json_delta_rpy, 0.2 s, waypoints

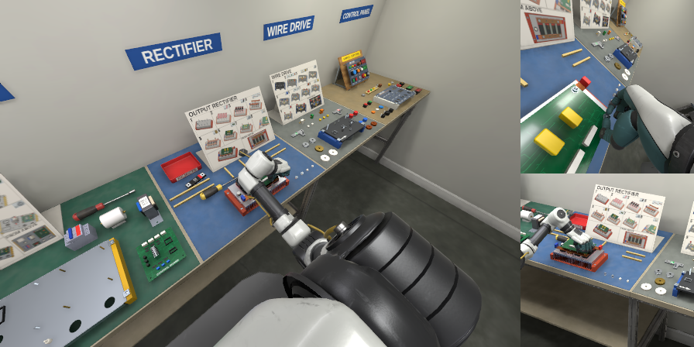R 421 -442 81, 1 -9 -100, 18 -98 9, 1, tips 17 35 107, 18 58 108, 6 43 74, -10 40 66, -21 39 59. Base. Head -39 48. Camera 52 -54 698, 52 -42 -75, -63 -77 0

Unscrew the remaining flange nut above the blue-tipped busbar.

{"arm": {"position": {"x": -0.1, "y": -0.9, "z": -0.5}, "rotation": {"roll": 0.0, "pitch": 0.1, "yaw": 0.0}, "grip": 0.03, "thumb": {"thumb_x": 1.1, "thumb_y": -3.4, "thumb_z": -0.2}, "index": {"index_x": 0.0, "index_y": -1.0, "index_z": -1.0}, "middle": {"middle_x": 0.9, "middle_y": 0.3, "middle_z": -0.5}, "ring": {"ring_x": -0.1, "ring_y": -0.1, "ring_z": 0.0}, "little": {"little_x": 0.5, "little_y": -0.4, "little_z": -1.0}}, "head": {"pan": 0.5, "tilt": 0.0}}
